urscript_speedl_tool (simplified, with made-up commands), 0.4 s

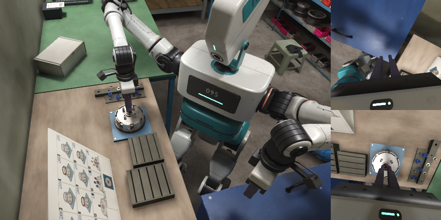R -121 742 676, 0 100 0, -26 0 96, 12. L 276 648 284, 0 100 0, -67 0 -75, 20. Base. Camera 855, 3 74 67, 100 -5 0

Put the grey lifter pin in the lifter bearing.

right: speedl(in_tool([0.001, -0.002, 0.016, 0.00, 0.00, 0.00]), a=5)
right: rq_move(255)
left: speedl(in_tool([0.000, 0.000, 0.000, 0.00, 0.00, 0.00]), a=5)
left: rq_move(215)
set_base([0.000, 0.000, 0.000])
